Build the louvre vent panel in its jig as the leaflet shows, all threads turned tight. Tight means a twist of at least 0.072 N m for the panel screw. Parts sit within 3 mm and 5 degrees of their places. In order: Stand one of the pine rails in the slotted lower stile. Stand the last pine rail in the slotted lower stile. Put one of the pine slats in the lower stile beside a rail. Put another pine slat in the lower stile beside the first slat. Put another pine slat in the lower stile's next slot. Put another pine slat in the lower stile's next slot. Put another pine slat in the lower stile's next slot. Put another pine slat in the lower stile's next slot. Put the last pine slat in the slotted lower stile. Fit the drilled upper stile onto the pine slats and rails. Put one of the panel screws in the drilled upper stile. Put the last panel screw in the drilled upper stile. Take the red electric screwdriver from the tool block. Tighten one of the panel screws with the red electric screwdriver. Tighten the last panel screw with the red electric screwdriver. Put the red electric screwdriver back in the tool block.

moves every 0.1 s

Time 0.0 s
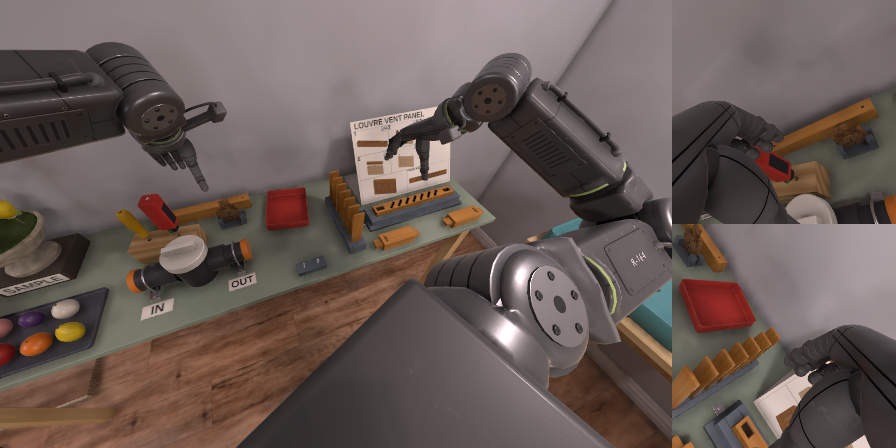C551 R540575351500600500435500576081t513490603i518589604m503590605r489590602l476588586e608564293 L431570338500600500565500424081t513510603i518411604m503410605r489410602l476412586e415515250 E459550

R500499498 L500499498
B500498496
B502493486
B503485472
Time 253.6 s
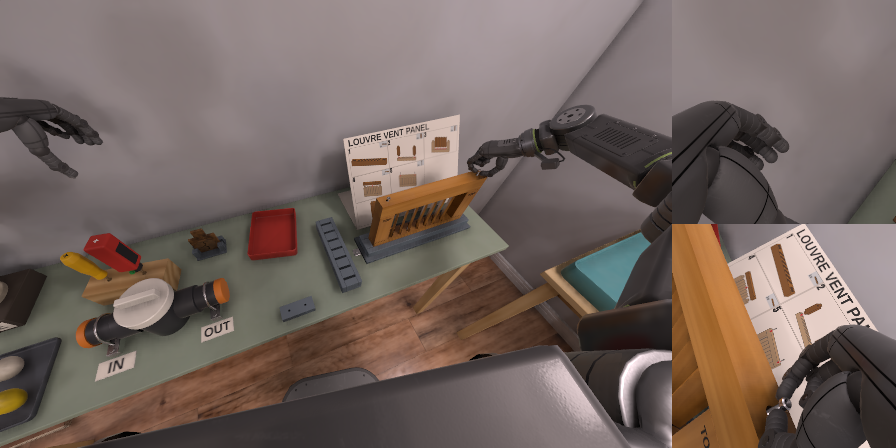C552 R601602373490599510415486550004t515526591i516549592m506537560r492534553l482533548e613550288 L395555328499599514507514401063t513498604i518423605m504423605r489423602l477424591e372543233 E490552

R482475495502499499500t500498500i499506500
R468474491503497499500i499502499m500500502l501500501
R452477487504496498500r500500501
R441483485505495498500e508491486
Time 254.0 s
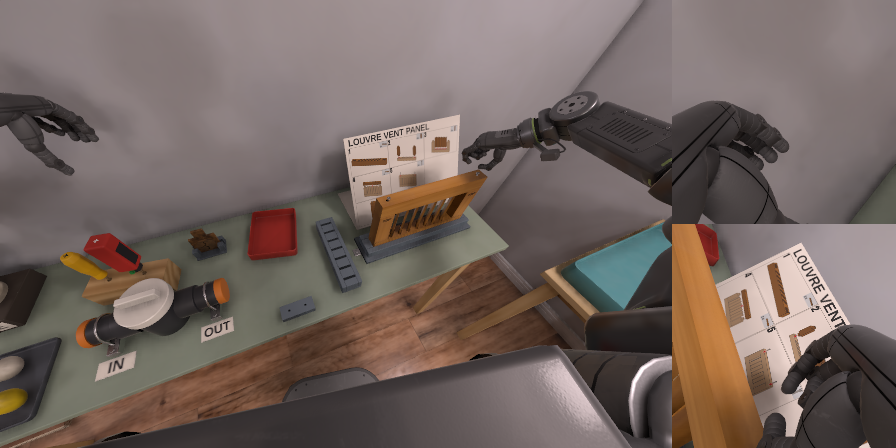C552 R595596372491599511414486549009t515524591i515555592m506536562r492534555l482533549e616547284 L395555329499599514508514401063t513498604i518423605m504423605r489423602l477424591e372542234 E490552

R434489483505494497500e505492491
R431494482506494498500e502492496
R429497482506494498500
R429499482506494498500
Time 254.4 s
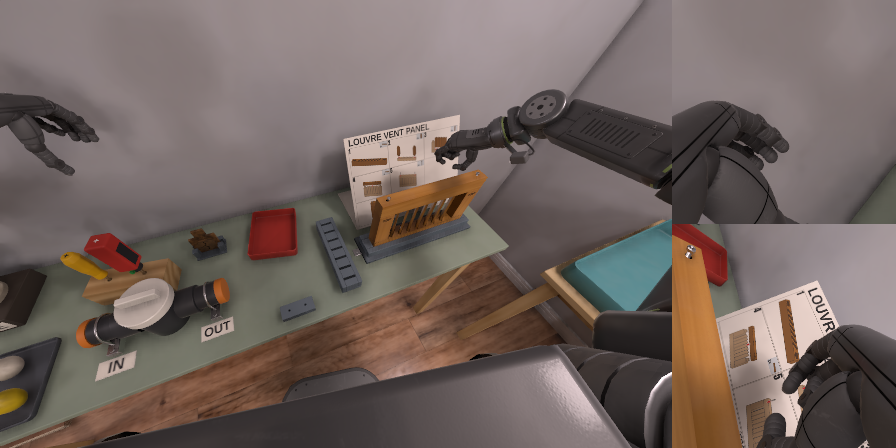C552 R572593367494598517410487542010t515524591i515555591m506536562r492534555l482533550e618545281 L395555329499599514508514401063t513498604i518423605m504423605r489423602l477424591e372542234 E490552

R429499481506494498500
R429500481506494498500
R429499481506494498500e485487519
R429499482506494498500e480484524
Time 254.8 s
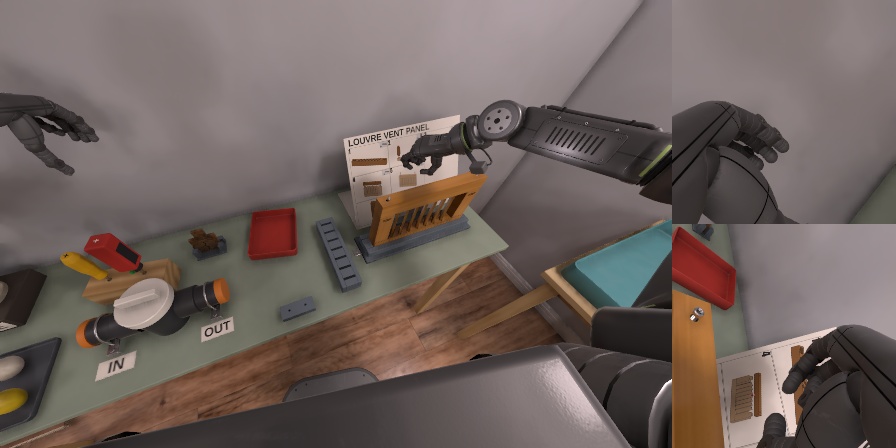C552 R550593362496597523407487536010t515524591i515555591m506536562r492534555l482533550e615542285 L395555329499599514508514401063t513498604i518423605m504423605r489423602l477424591e372542234 E490552

R429499481506494497500e476479526
R430500482506493497500e471479529
R434500482505494498500
R441499484505494498500
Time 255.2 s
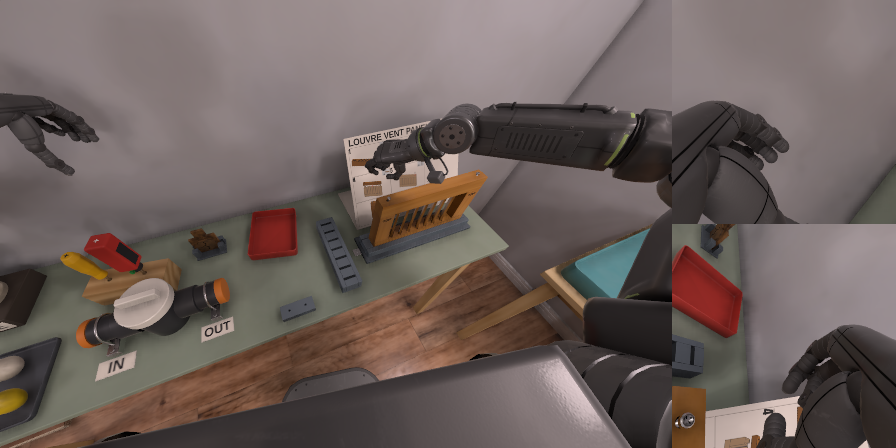C552 R528593357498596529405489529010t515524591i515555591m506536562r492534555l482533550e607536293 L395555329499599514508514401063t513498604i518423605m504423605r489423602l477424591e372542234 E490552

R453500487
R465499490503497499500
R479499493502498500500
hold
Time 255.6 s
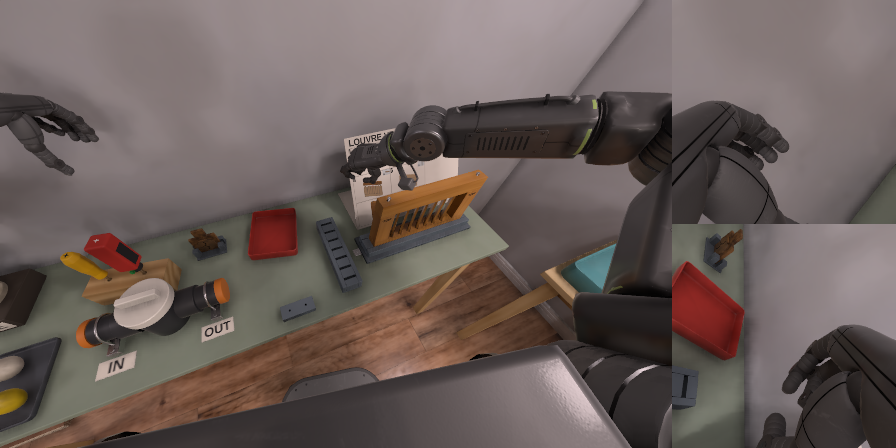C552 R515593354498595532404490525010t515524591i515555591m506536562r492534555l482533550e600532299 L395555329499599514508514401063t513498604i518423605m504423605r489423602l477424591e372542234 E490552

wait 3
R500500499
hold
hold
L502499499
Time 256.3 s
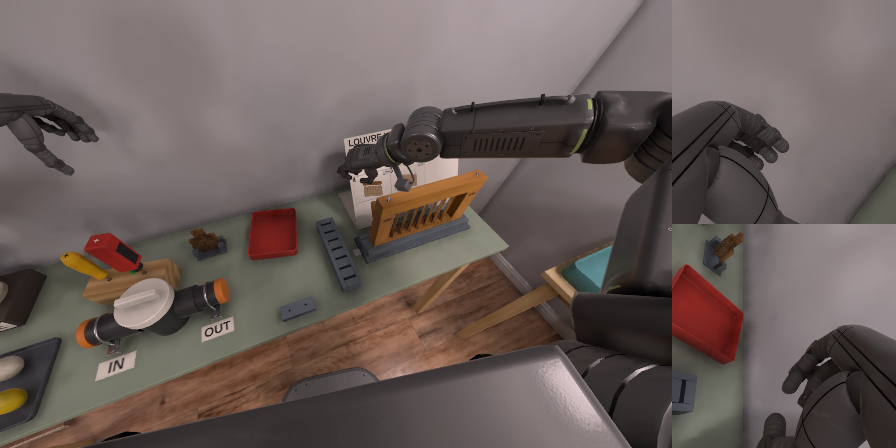C552 R514593354498595533404489524010t515524591i515555591m506536562r492534555l482533550e599532300 L395555329499599514508514401063t513498604i518423605m504423605r489423602l477424591e372542234 E490552

hold
hold
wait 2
Ri499501502
Rt500494507i499508509m499501510r500499504l500499501
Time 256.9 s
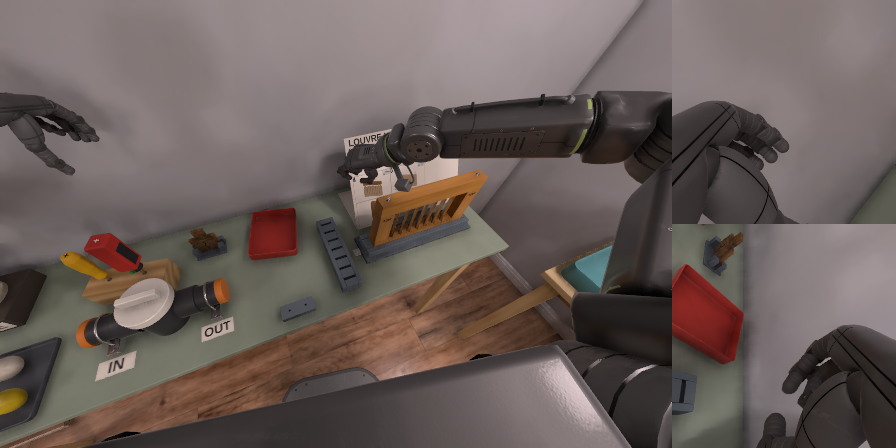C552 R514593354498595533404489524010t515524591i515555592m506536562r492534555l482533550e599532300 L395555329499599514508514401063t513498604i518423605m504423605r489423602l477424591e372542234 E490552

Rt500482513i500521514m498508527r499501521l501498512
Rt501471512i501526511m498532540r497523543l499507531
Rt499472506i503522504m499550532r497545543l495534539
Rt498482500i503512500m500539517r499554525l492552526
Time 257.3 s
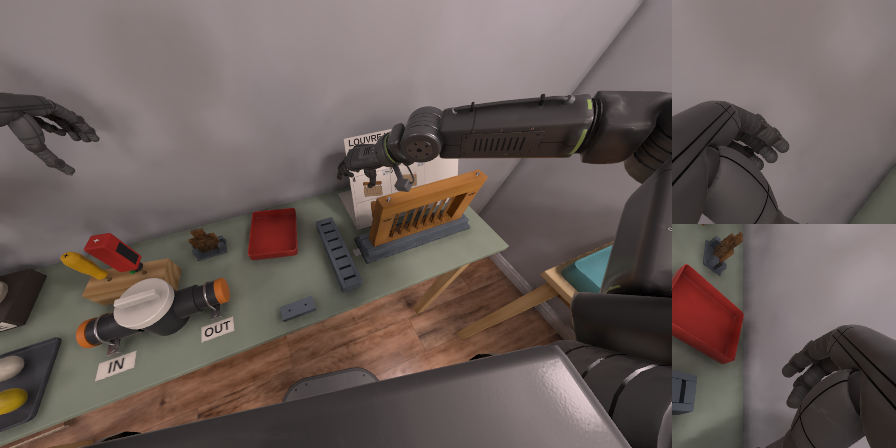C552 R514593354498595533404489524051t515502604i514579606m503552597r490541588l483533572e599532300 L395555329499599514508514401063t513498604i518423605m504423605r489423602l477424591e372542234 E490552

Ri503507499m500524502r500533506l495547506
Rm500511499r501517498l499524496
Rr500507499l500510495
hold
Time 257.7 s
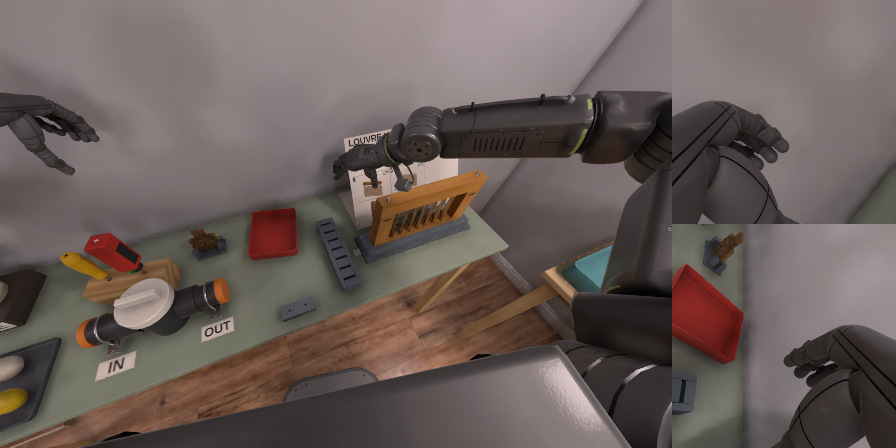C552 R514593354498595533404489524081t513490603i518589604m503589605r490587603l477584588e599532300 L395555329499599514508514401063t513498604i518423605m504423605r489423602l477424591e372542234 E490552

hold
hold
B499504503
B497514512
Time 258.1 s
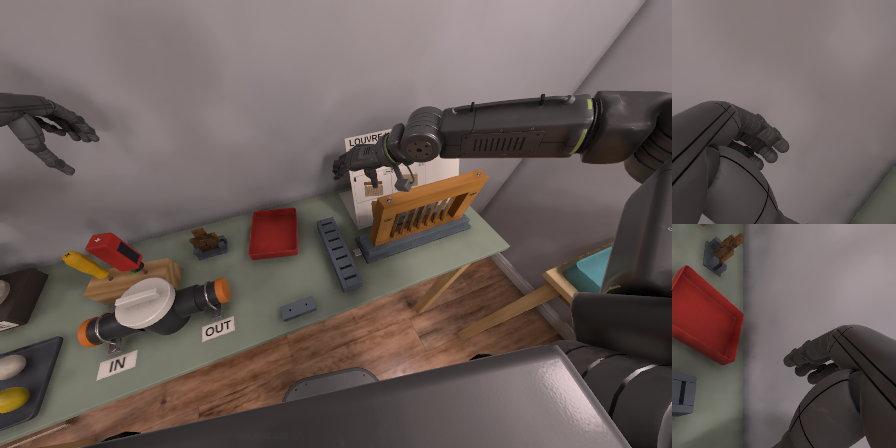C552 R513593354497595532404489524081t513490603i518589604m503590605r490590603l476586587e599532299 L395554328499599514508514401063t513498604i518423605m504423605r489423602l477424591e372542234 E490552

B493528524
L494501496 B490541536
B488549542
B488551544
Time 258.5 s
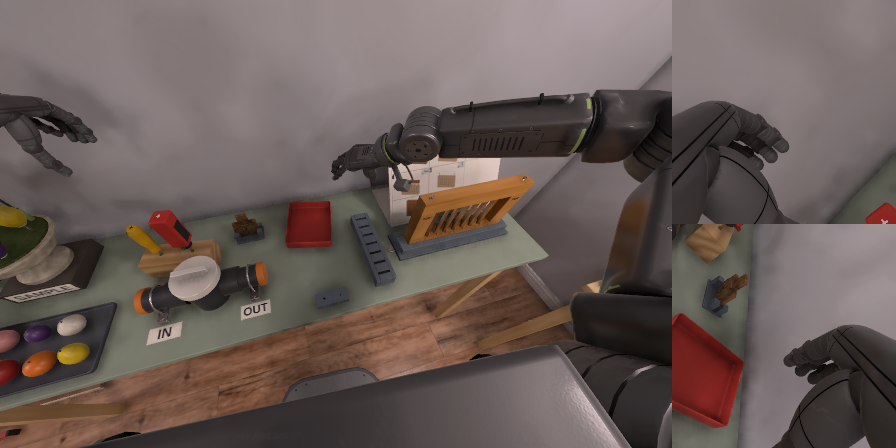C552 R513592354498595533404489524081t513490603i518589604m503590605r490590603l476586587e603532299 L395555328500599514508514401063t513498604i518423605m504423605r489423602l477424591e375543236 E490552

B488547541
L506498500500500501500 B490538534
B494525522
B498510510
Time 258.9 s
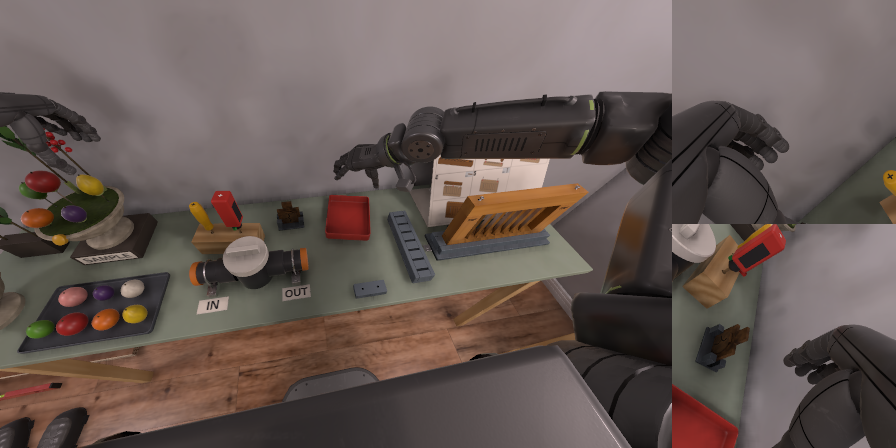C552 R515592354498594533404490524081t513490603i518589604m503590605r490590603l476586587e603532300 L396555329499599514508514401063t513498604i518423605m504423605r489423602l477424591e375542236 E490552

hold
L505499502
hold
hold
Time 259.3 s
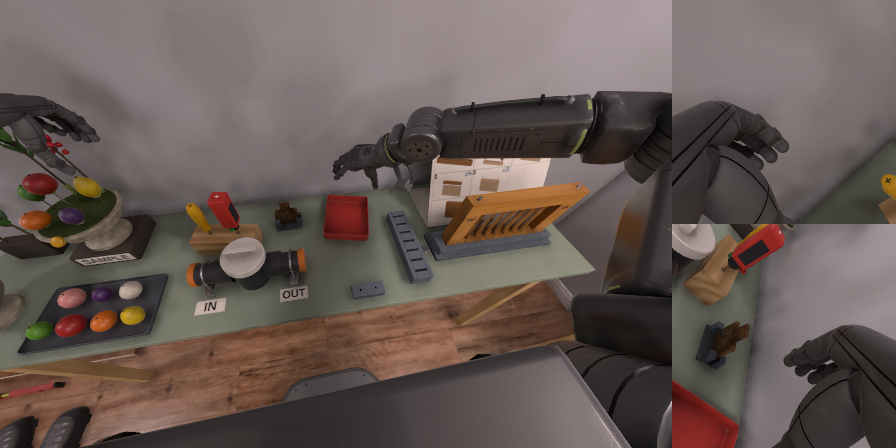C552 R513593354497595532404489524081t513490603i518589604m503590605r490590603l476586587e598532299 L395555328499599514508514401063t513498604i518423605m504423605r489423602l477424591e371542233 E490552

hold
hold
hold
hold
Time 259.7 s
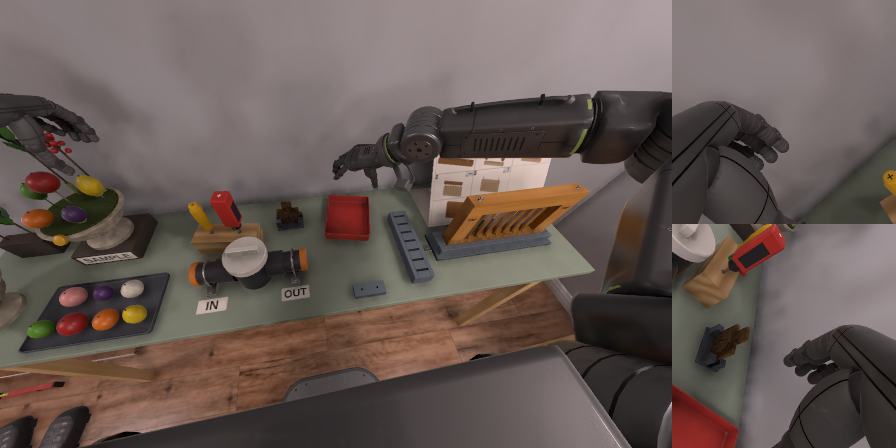C552 R514593354498595533404489524081t513490603i518589604m503590605r490590603l476586587e599532300 L395555329499599514508514401063t513498604i518423605m504423605r489423602l477424591e372542234 E490552

hold
hold
hold
R491494496501499500500t500507501i500497501m500497500r500498500l500497502
